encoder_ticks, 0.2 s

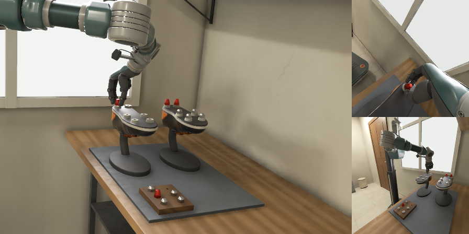R joints 89 54 -104 99 -60 53 120, 494 -126 203, -1 0 -100, 0 100 0, 16, tips 14 31 124, 25 62 126, 6 62 125, -10 43 56, -22 42 51. Torso joints 748. Base. Camera -385 -1273 533, 69 68 -25, 72 -69 10
3066,2668,861,3172,1365,2648,3412,16,14,31,124,25,62,126,6,62,125,-10,43,56,-22,42,51,748,0,0,2048

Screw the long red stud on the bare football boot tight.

3038,2591,902,3064,1428,2838,3137,24,15,26,124,24,68,126,6,68,125,-10,43,59,-22,41,54,748,0,0,2048
